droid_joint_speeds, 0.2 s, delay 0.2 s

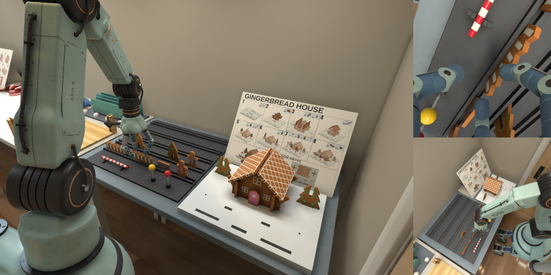R joints -16 8 126 -5 38 27, 336 96 90, -1 -1 -100, 99 -13 -1, 45, tips 0 -30 146, 26 15 147, -26 15 146. Torso joints 226. Base. Camera -268 -434 573, 81 33 -49, 38 -92 1

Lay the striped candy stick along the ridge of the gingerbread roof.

[-0.46, 0.24, -0.13, -0.14, -0.07, 0.57, 0.69, 0.000, 0.000, 0.000, 0.000, 0.000, 0.000, 0.000, 0.000, 0.000, 0.000, 0.000, 0.000, 0.00]
